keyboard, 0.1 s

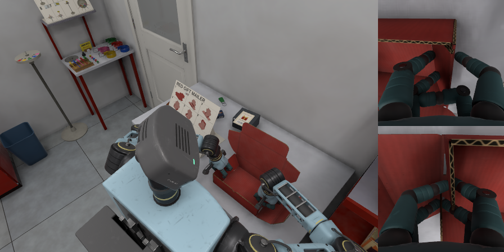R 259 964 482, 10 99 10, -71 -1 70, 0, tips 18 6 122, 19 19 131, -19 7 124, -19 -7 125. L 87 939 634, 28 96 6, -66 14 74, 28, tips 18 28 131, 19 -16 135, -19 -8 130, -19 -21 84. Base. Camera 991, -6 70 71, 100 8 0

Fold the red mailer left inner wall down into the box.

L> d1 f2 s1 i3 q1 j2 thumb -1 -2 -1
